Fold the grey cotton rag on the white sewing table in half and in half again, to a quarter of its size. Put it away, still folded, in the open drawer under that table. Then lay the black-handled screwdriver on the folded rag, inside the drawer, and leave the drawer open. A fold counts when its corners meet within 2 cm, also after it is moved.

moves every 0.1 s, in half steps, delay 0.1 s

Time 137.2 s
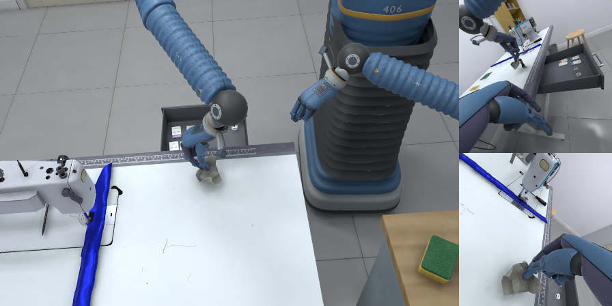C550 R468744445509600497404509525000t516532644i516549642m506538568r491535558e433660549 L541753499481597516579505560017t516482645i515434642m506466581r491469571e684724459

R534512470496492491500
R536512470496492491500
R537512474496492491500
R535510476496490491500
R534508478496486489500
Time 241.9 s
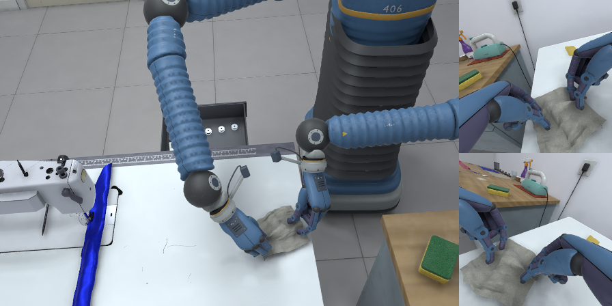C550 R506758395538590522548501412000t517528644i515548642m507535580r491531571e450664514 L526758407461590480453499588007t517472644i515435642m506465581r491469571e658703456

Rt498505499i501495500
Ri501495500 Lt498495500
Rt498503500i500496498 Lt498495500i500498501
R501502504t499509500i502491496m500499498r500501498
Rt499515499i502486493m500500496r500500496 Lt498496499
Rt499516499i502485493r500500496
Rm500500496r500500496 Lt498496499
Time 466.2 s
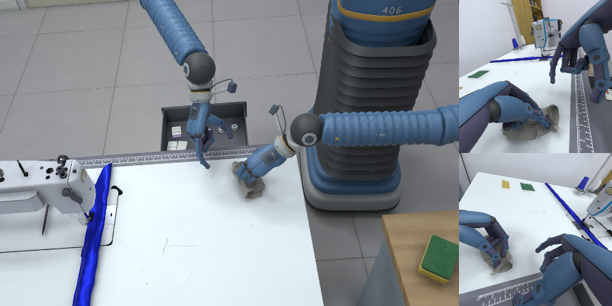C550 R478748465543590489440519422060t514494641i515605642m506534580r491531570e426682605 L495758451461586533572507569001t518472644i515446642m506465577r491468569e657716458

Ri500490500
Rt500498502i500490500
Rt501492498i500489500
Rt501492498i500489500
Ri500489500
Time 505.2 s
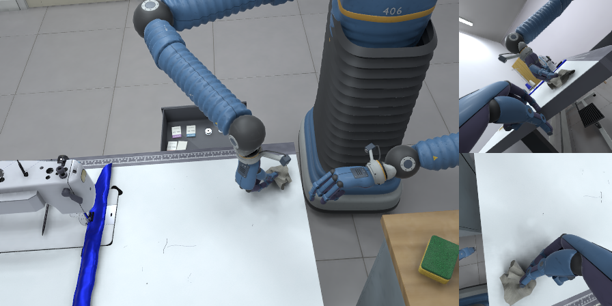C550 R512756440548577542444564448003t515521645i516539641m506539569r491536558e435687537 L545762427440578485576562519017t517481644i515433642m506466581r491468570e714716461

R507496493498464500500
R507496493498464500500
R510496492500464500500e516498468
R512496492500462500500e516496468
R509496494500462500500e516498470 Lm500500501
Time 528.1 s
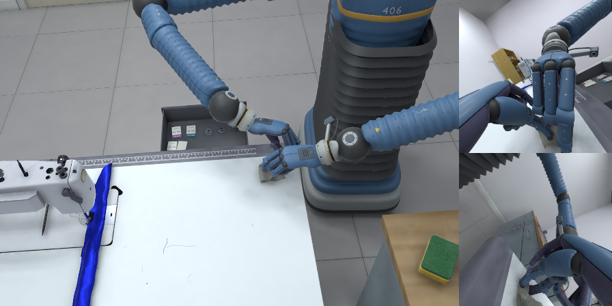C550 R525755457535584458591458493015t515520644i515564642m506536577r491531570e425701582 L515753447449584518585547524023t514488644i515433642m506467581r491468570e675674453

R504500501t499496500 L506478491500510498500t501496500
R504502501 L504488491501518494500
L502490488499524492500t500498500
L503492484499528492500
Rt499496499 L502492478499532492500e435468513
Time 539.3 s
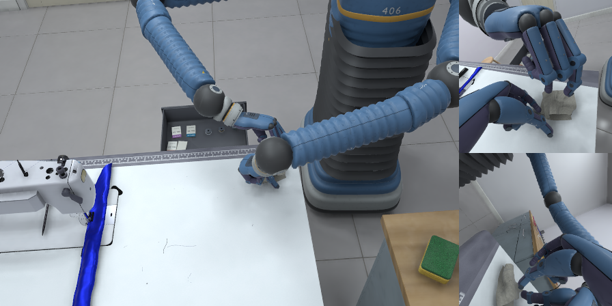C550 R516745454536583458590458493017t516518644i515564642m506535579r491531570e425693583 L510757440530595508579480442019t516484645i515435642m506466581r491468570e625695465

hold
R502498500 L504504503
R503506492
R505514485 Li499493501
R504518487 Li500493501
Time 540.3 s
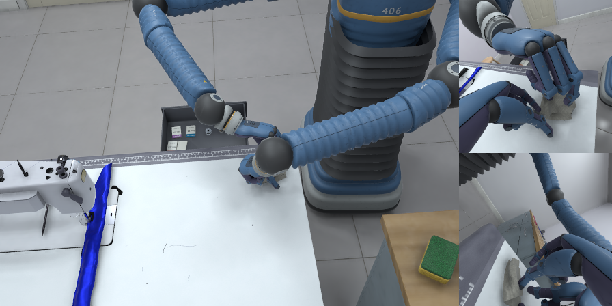C550 R516751452536583458590457493017t516518644i515564642m506535579r491531570e426701582 L510757440530595508579480442019t516484645i515434642m506466581r491468570e625695465

R497506516 Li499492502
R497502516
R497502516
R497504516500502502500
Rt498501500
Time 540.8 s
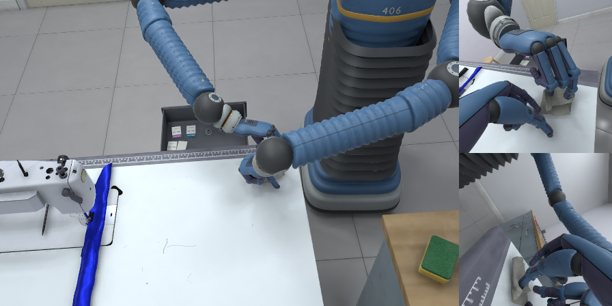C550 R515753455536583458590457493016t516518644i515564642m506535579r491531570e425693584 L510757440530595508579480442019t516484645i515433642m506466581r491468570e625695465

R499498506500500500500t498501500
hold
Rt499501500
Li499492503
R500498498
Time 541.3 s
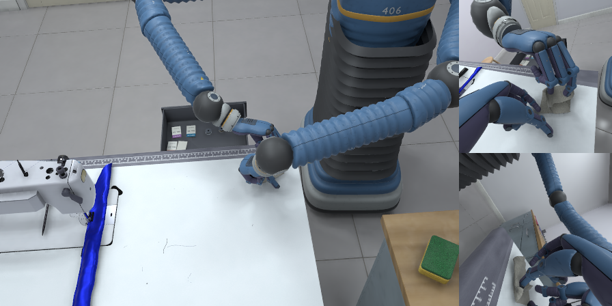C550 R514754457536583458590458493015t515519645i515564642m506535579r491531570e425689584 L510757440530595508579480442020t516484645i515433642m506466581r491468570e625695465

R497498493
R494498489 L502504502
R493498484
R495498485t498500499
R495498485
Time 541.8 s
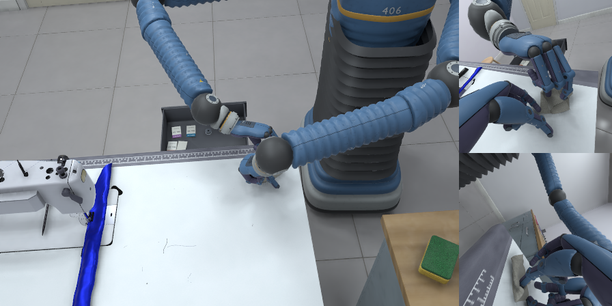C550 R513754454536583458590458493015t515519645i515564642m506535579r491531570e425694584 L510757440530595508579480442019t516484645i515433643m506466581r491468570e625695465

R496498489
Li499491501
hold
R502496500
Rt498498500 L502502502
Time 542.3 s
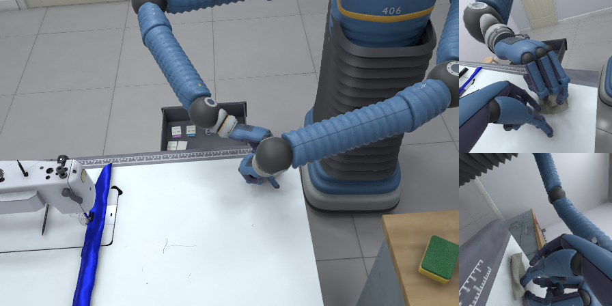C550 R512754452536583458590458493014t515520644i515564642m506535579r491531570e425699583 L510757440530595508579480442020t516484645i515433642m506466581r491468570e625695465

R502492502
R501478504 Li499493502
R501464508 L503504505
R500456510t500501500
R500458512502502500500 L504504503
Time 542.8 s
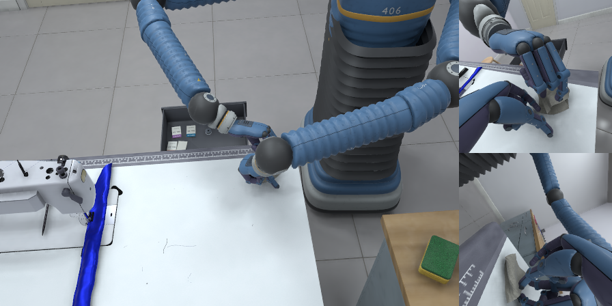C550 R511750452536583458590458493016t515518645i515564642m506534579r491531570e425695583 L510757440530595508579480442020t516484645i515432642m506466581r491468570e625695465

R498468512506506501500 Li500494502
R498480514512514502500
R499486516520520504500
R499486516524524504500e504428499
R499488518524526504500e506416499
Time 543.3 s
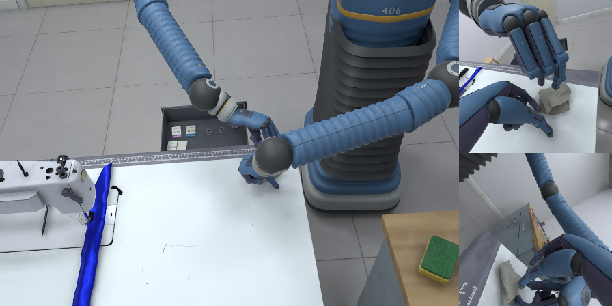C550 R510744456530588464589461478016t516518645i515564642m506534579r491531570e425679585 L510757440530595508579480442020t516484645i515432642m506466581r491468570e625695465

R496490520523528506500e514410492 L504502503i499495502
R496490520521526506500e516412493
R497494516520522504500e516422489 Li499496501
R498492512514516502500 L504504503
R499494508508508503500
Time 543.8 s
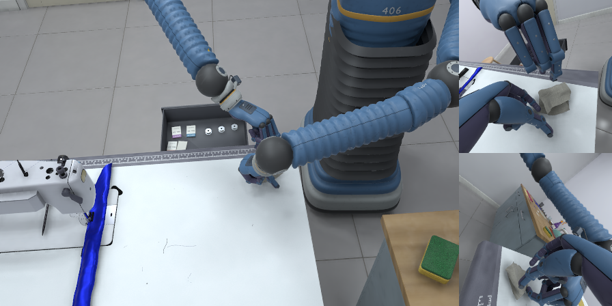C550 R509743461519595477583472451016t516518645i515564642m506534579r491531570e429653583 L510756440530595508579480442020t516484645i515432643m506466581r491468570e625695465

R499496504504504503500
R502496502 Li500496501
Li500496500
Li500497500
L506502501
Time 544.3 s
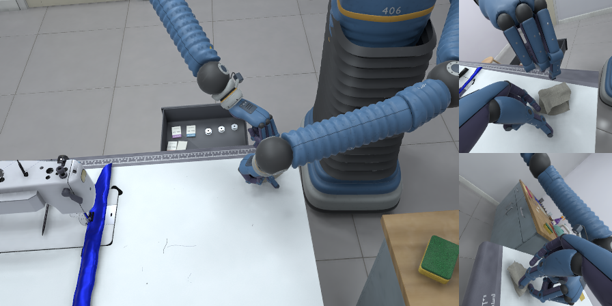C550 R508743461517596479582474448016t516518645i515564642m506534579r491531570e431647582 L510757440530595508579480442020t516484645i515432642m506466581r491468570e625695465

Rt499500499m500500502 L515500497
L524500492
L526498488i500498501
L526498488i500499501
L526496488
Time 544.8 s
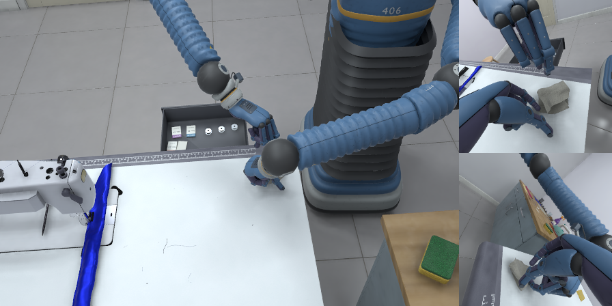C550 R508743461517596479582474448014t516520644i515564642m506535580r491531570e431646582 L514756438530595508579480442021t516484645i515431642m506466581r491468570e628695463

L526496490i500500501
L528496491i500501501
L528496491
L526498490i500502500
L524498488i500501499
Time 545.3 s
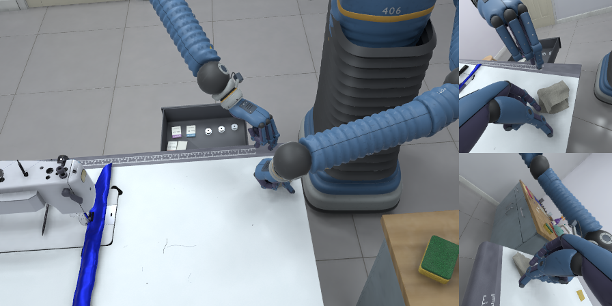C550 R508743461517596479582474448014t516520644i515564642m506535580r491531570e431647582 L521756434530595508579480442020t516484645i515432644m506466581r491468570e634696461

L526498488i500501499
L521498494
L513498498
hold
hold
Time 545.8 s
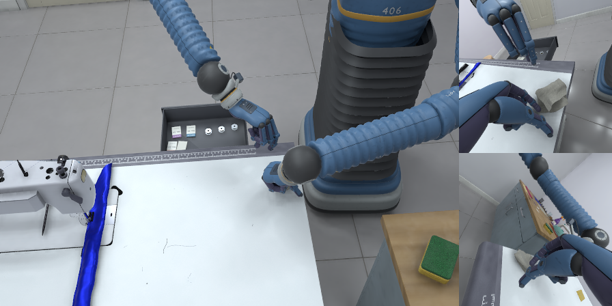C550 R508743461517596479582474448014t516520644i515564642m506535580r491531570e431647582 L525757432530595508579480442020t516484645i515433642m506466581r491468570e639696460

hold
L504498503500496500500
L506500503500490500500
L508502503500482500500
L509500504500476500500
L511500506500472500500
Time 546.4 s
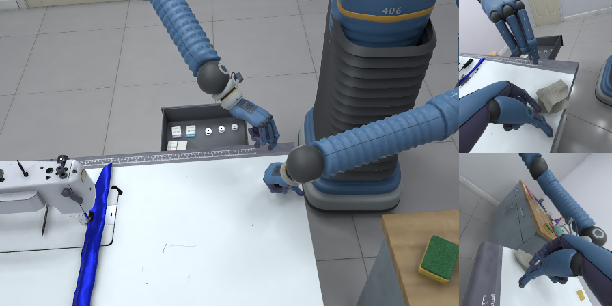C550 R508743461517596479582474448014t516520644i515564642m506535580r491531570e431647582 L526757433529595511584480450019t516484645i515435642m506466581r491468570e641697459

L511500506500468500500
L511498506500466500500
L511498506498466500500i499497501
L511500508498466500500
L511500508500466500500
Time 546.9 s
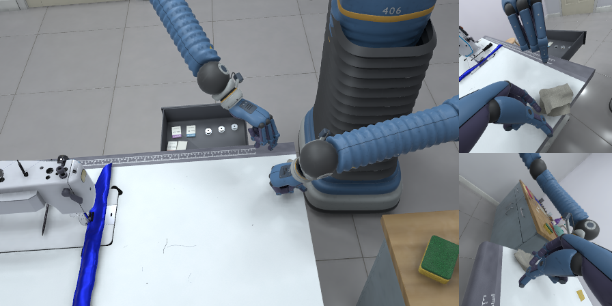C550 R508743461517596479582474448014t516520644i515564642m506535580r491531570e431647582 L528757434525595518595479477019t516484645i515434642m506466581r491468570e651697456

L511500508500466500500
L511500508500466500500i500497501
L509498508500468500500
L507500507500470500500i500496501
L505500507500476500500
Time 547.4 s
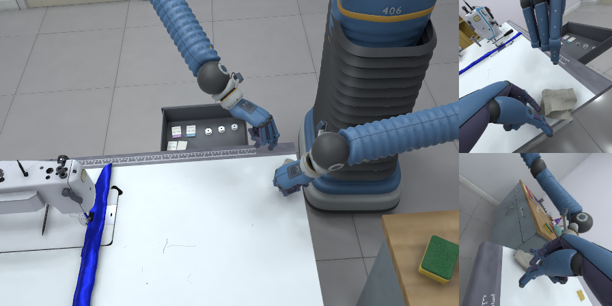C550 R508743461517596479582474448014t516520644i515564642m506535580r491531570e431647582 L530757436518595525598480507019t516484645i515433642m506466581r491468570e661695454

L505500505500484500500
L506500503500492500500
L504500503
hold
L502500502500500498500
hold
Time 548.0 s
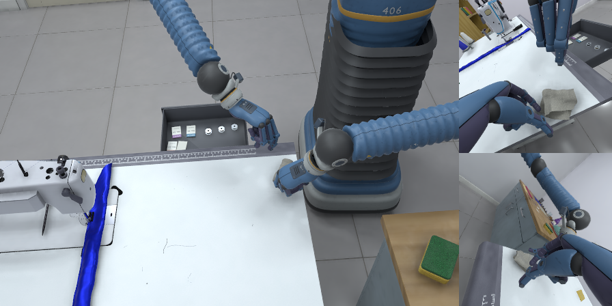C550 R508743461517596479582474448014t516520644i515564642m506535580r491531570e431647582 L530757436515595527597480517020t516484645i515433642m506466581r491468570e664694454

Li499498501
R498494502m500500502 L502486498
R494492499500502500500t499498499 L503470494
R487488496 L504458489i500501500
R483484495500504500500 L509456485498502502500e494480499
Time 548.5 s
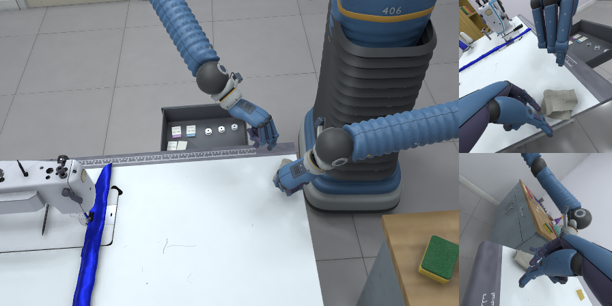C550 R507743461517596479581474448014t516520644i515564642m506535580r491531570e431647583 L530754435516595527596479517021t516484645i514431643m506466581r491468570e664692454

R479482494502504502500 L513466486489506506500i501502499
R477482492502504502500 L516480491480510509500
R477480492500504502500 L519492493476514512500
R475482491500506500500 L524498492471516515500
R475484491502506500500 L526500490471518515500
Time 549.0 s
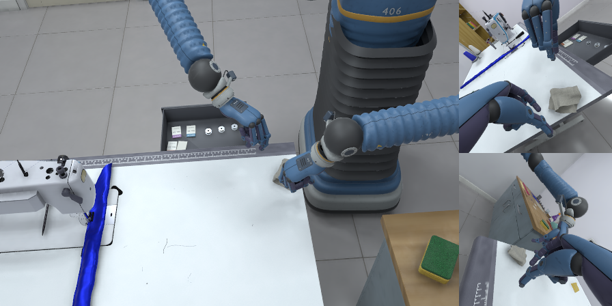C550 R501739459516596479580475445014t516521644i515564642m506535580r491531570e431644584 L533748431511598514598487512020t516484645i515433642m506466581r491468570e670688453

R475484491502506502500 L528502489471518515500
R475482493 L528504489471518515500e547510500
R475480493500504502500 L530504491469518515500e548510503
R475480491500506502500 L528504491469516515500e548516503
R475482491502506502500 L528504489471516517500e548522505
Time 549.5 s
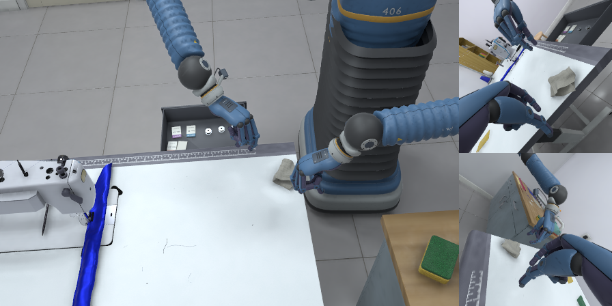C550 R494735456514597479577476441014t516521644i515564642m506535580r491531570e432642586 L539750426497599486600502497020t516484645i515433642m506466581r491468570e684689453

R477486492 L528512489471518515500e546528506
R475480491502504502500t499498499 L524508488471518515500e541528507
R475484493502506502500 L520522489475514516500e537540507
R475484491500506502500 L519534487479510516500e535550508
R477482492500504502500 L515542484482508519500e528560511
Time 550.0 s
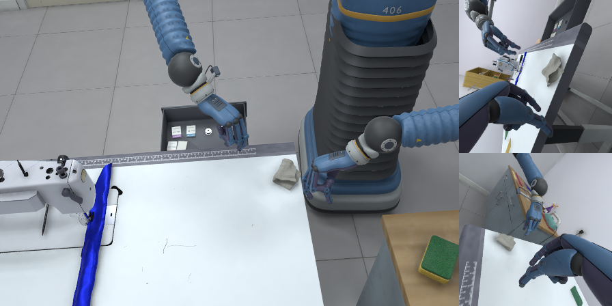C550 R487732454511597480575478437014t516521644i515564642m506535580r491531570e433638586 L544753422479590462597514480020t516484645i515433642m506466581r491468570e698696455

R481482494500504502500 L511546486484506520500e522562512
R486486498500504500500 L508542491487506516500e514556511
R490492498 L505534493490504512500e508546510
R494492499 L503516494e501528506
Le496512501
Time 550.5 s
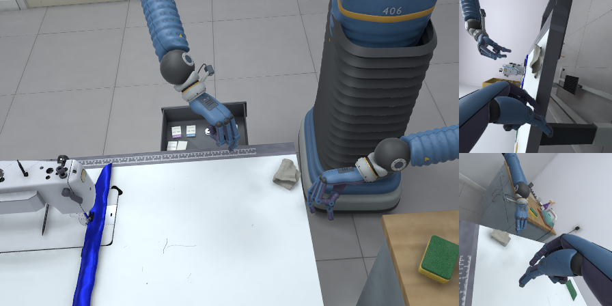C550 R482729452510597479572478435013t516521644i515564642m506535581r491531570e434638587 L546764417464580452593524472020t516484645i515433642m506466581r491468570e705710458

hold
hold
hold
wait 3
R504496503 L500496502
hold
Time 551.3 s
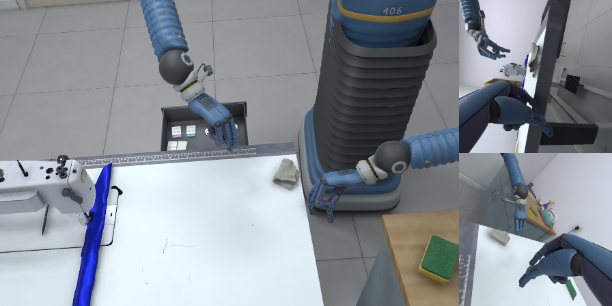C550 R481729451510597479573478435013t516521644i515564642m506535581r491531570e434638587 L546765417464580452593525472020t516484645i515433642m506466581r491468570e705711458

hold
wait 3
R500494500498502500500
R500492498
R500492498494502497500
R501492496493504495500
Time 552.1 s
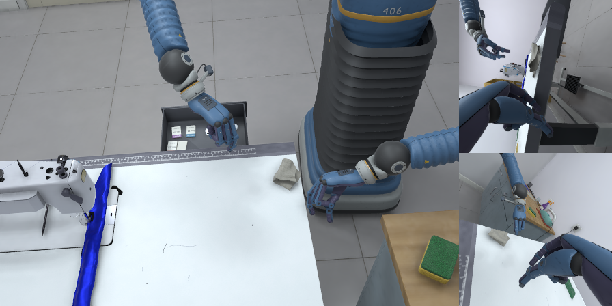C550 R481728451510597479572478434013t516521644i515564642m506535581r491531570e434638587 L546765417464580452593525472020t516484645i515433642m506466581r491468570e705711458

R499490494491504494500e491522503
R497488491491506494500e491522503
R497488491489506494500e491526506
R498488489487508492500e488534508
R496486487487508492500e488536508
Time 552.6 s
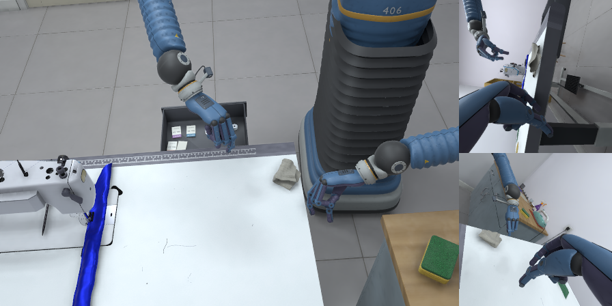C550 R481727448515594470568468433013t516521644i515564642m506535581r491531570e432642590 L546765417464580452593525472020t516484645i515433642m506466581r491468570e705711458

R495484485485508491500e486542508
R495488485485510491500e486544508
R495486483483512491500e486548508 L502496502
R493486481484512489500e487548506
R494486479486514489500
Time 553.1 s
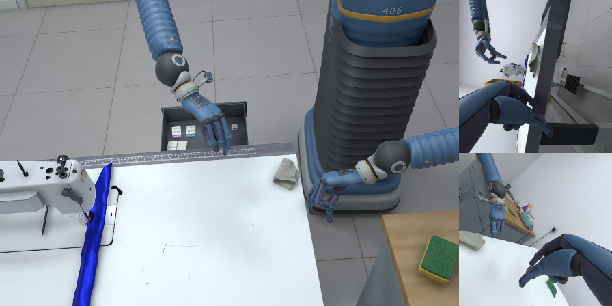C550 R479724443519588457558454433013t516521644i515564642m506535581r491531570e429651594 L546765417464580452593525472020t516484645i515433642m506466581r491468570e705711458

R494488479485514491500
R494492477485516491500
R494492475486516489500e489558496
R494494475487516492500m500499501
R496496475489516492500
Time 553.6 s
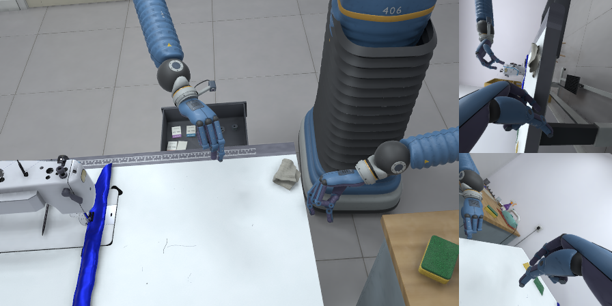C550 R477721435521579443544440433013t516521644i515564642m506535581r491531570e427663595 L546765417464580452593525472020t516484645i515433642m506466581r491468570e705711458

R501498474491516492500
R503502472493518493500
R507506471495516493500
R511506472497516493500e495556471
R516508470501514496500e494558466
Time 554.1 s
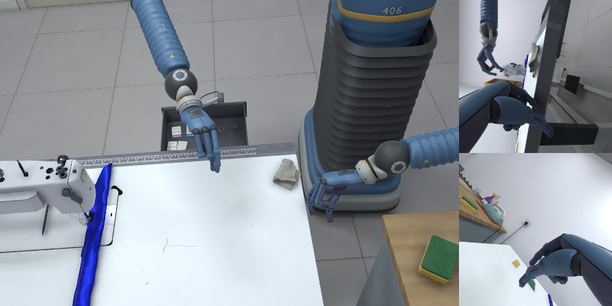C550 R476722427517574435529433432013t516521644i515564642m506535581r491531570e425676592 L546765417464580452593525472020t516484645i515433642m506466581r491468570e705711458

R519510471503512496500
R525512472505512497500
R529516473506510499500
R537516474508508499500e503540452 Le494500499
R541516477510506500500
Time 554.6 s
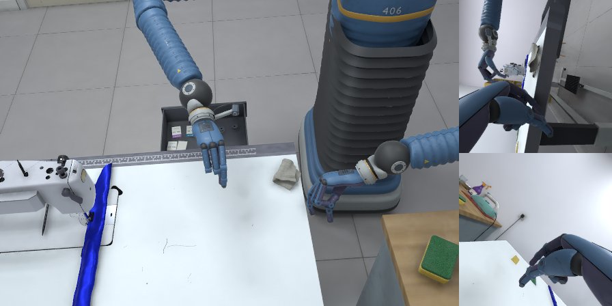C550 R481727419513576436519435427013t516521644i515564642m506535581r491531570e425688583 L546765417464580452593525472020t516484645i515433642m506466581r491468570e705711458

R547516476514506502500
R545518478518506503500e506526442
R531514485518508501500e507514450
R518508491520510500500e505504458
R505508497525514498500e507502459
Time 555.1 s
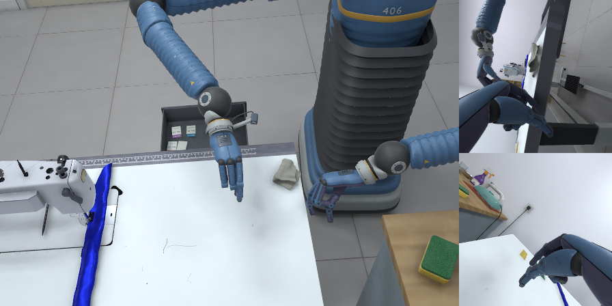C550 R490732414509583445514445418013t516521644i515564642m506535581r491531570e426694571 L546765417464580452593525472020t516484645i515433642m506466581r491468570e705711458

R496506499527516499500e507498463
R491504506529518499500
R488502512531518497500
R487502516531516497500e505490472
R488498520529516497500e504484476
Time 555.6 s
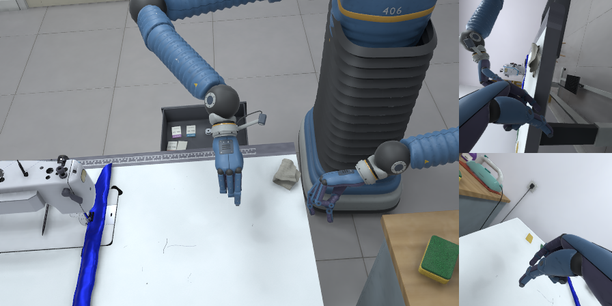C550 R489736415504594467500467406013t516521644i515564642m506535581r491531570e427693563 L546765417464580452593525472020t516484645i515433642m506466581r491468570e705711458

R490494523529516499500e504484476
R493494525529514499500e504486478
R497492528529510499500
R497488528527508499500
R499488528524508500500e503490484
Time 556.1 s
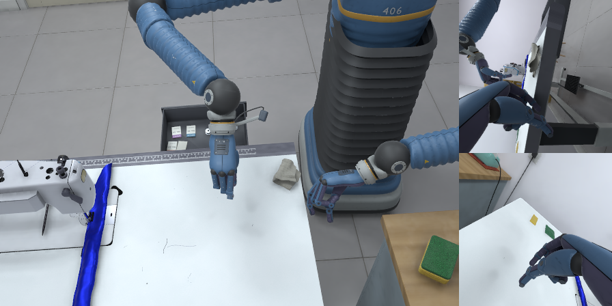C550 R486736422504600493487493401013t516521644i515564642m506535581r491531570e428689559 L546765417464580452593525472020t516484645i515433642m506466581r491468570e705711458

R499486528522508500500e506486481
R501484527520506500500e502486486
R501486527520504500500e505490483
R502488525518504499500e505494483
R502484521514502501500e504490487
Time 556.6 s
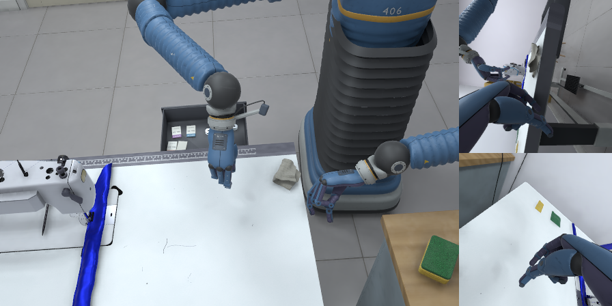C550 R486734431505599513482514403013t516521644i515564642m506535581r491531570e429686556 L546766417464580452593525472020t516484645i515433642m506466581r491468570e705712458

R503488519512502500500e502494490
R501486514510502500500
R502490513508502499500
R503490509506500499500
R501492506504500501500
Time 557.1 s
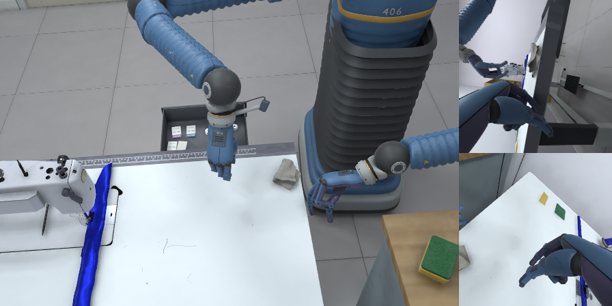C550 R486732435506597524480524405013t516521644i515564642m506535581r491531570e429684554 L546765417464580452593525472020t516484645i515433642m506466581r491468570e705711458

hold
R502496502
hold
hold
R508502501500506498500
R514510501503512494500
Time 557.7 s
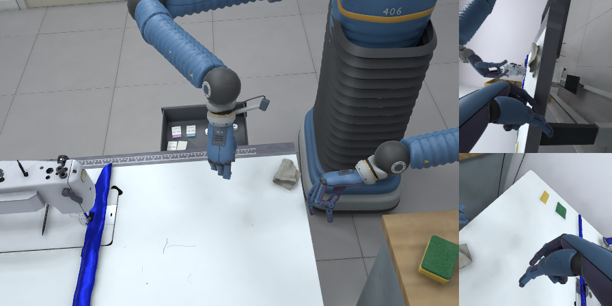C550 R486731436506597525479526406013t516521644i515564642m506535581r491531570e429684554 L546765417464580452593525472020t516484645i515433642m506466581r491468570e705711458

R521520498506520491500
R527528497506528489500
R531532497506532487500
R533534500507534485500
R533534500507534485500
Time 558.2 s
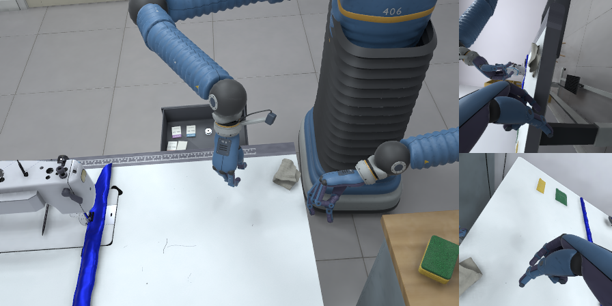C550 R493739435522594527461534414013t516521644i515564642m506535581r491531570e430685551 L546765417464580452593525472020t516484645i515433642m506466581r491468570e705711458

R533534500506534487500e508506477
R531534497506534487500e508504477
R529530499506530487500
R522524500506522491500
R516512501503514494500
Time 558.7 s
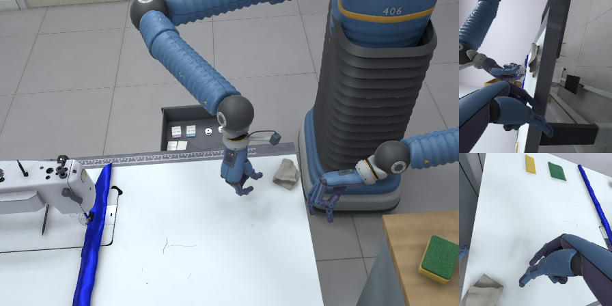C550 R501748434541588524443545431013t516521644i515564642m506535581r491531570e431687547 L546765417464580452593525472020t516484645i515433642m506466581r491468570e705711458

R510502502501508496500
hold
R502496502
hold
L501494504
R506494501504504503500 L504484511504500503500
